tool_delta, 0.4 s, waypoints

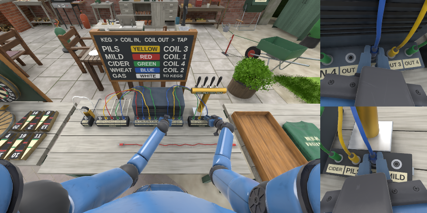R 385 783 530, -21 59 78, 97 0 26, 15. L 60 783 531, 20 60 77, 97 0 -26, 15. Base. Head 0 50. Camera 877, 0 77 64, 100 0 0

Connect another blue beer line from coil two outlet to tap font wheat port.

R479500515500500500485 L479500516500500500485 B500500500 E500500
